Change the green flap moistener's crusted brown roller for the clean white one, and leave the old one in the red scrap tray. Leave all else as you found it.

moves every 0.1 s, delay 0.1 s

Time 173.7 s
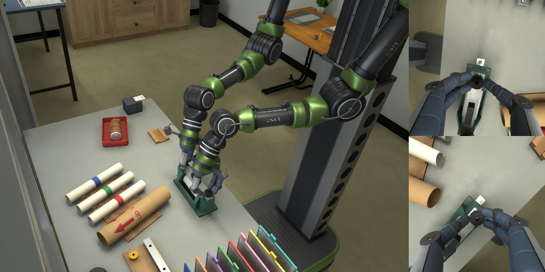C539 R497705469491599509519493598022t500479645i512517646m488518646e563633544 L517705436512599497422507438021t500521645i512483647m488483646e607631463

R501499501500435500500t500497500 L501499499500436500500t500502501
R501499501500426499500t500499500 L501499499499427500500m500497501
R501499500499423499500t500501500m500501500 L501499498499423499500
R501498500499422499500 L501499498499421499500
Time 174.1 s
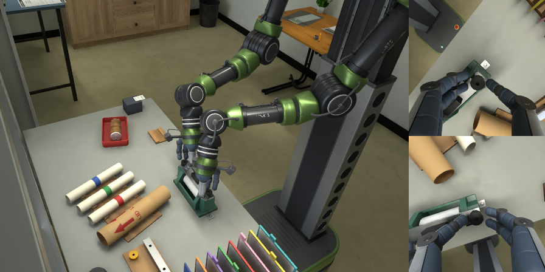C539 R498705469487599503457491590031t500475645i512523646m488523646e559632542 L517705437512599505474508404031t500525645i512477647m488478646e598628463

R501498501499422499500 L502498498499421499500
R501498501500421499500 L503498499499421499500
R501498501501421499500 L504498499499422499500
R501498501501421499500 L504498500500422499500
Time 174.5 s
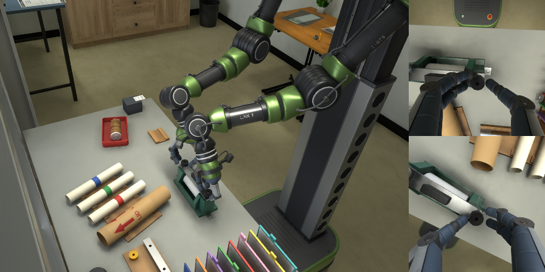C539 R497705469489599492403492525031t500476645i512523646m488523646e549627535 L517705436504599512558508419031t500524646i512477647m488476647e585620459

R501498501501422499500 L504498500500422499500
R501498501501422499500 L503499501500422499500
R501498501501422499500 L503498501500422499500
R501498501502421499500 L503499501501422499500
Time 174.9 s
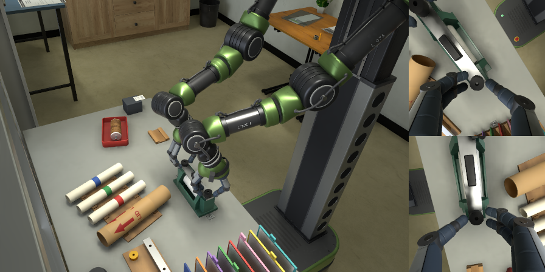C539 R497705469499599487420492441031t500476645i512523646m488523646e542619524 L517705437493599511599508493031t500524646i512477647m488476647e582616453

R501498500501421499500 L503498502501421499500
R501498500501421500500 L503499502501421500500
R501499500501421500500 L502499502501421500500
R501499501501421501500 L502499503501422500500
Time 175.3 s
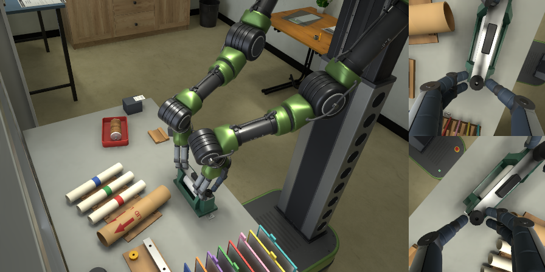C539 R497705469510599492494492400031t500476645i512523646m488523646e543617518 L517705436487599502569508572031t500524646i512477647m488476647e590622451

R501499500501421501500 L501498503501422500500
R500499500501422501500 L501499503501421500500
R501499500501422501500 L500499503501421500500
R501499501501422500500 L500499502501421500500
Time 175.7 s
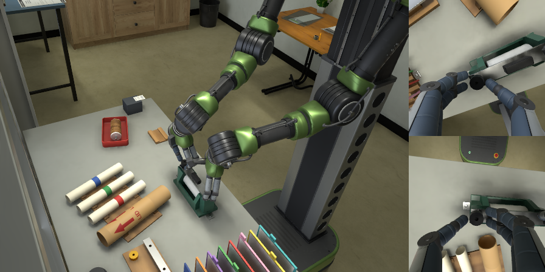C539 R497705469513599503574492433031t500476645i512523646m488523646e552623523 L517705437491599491488508599031t500524646i512477647m488477647e603629455

R501499501500423500500 L499499502500423501500
R501499501500431501500 L499499502500432501500
R500499500499443501500 L498499502500444502500
R500499500499463502500 L499499502500463502500
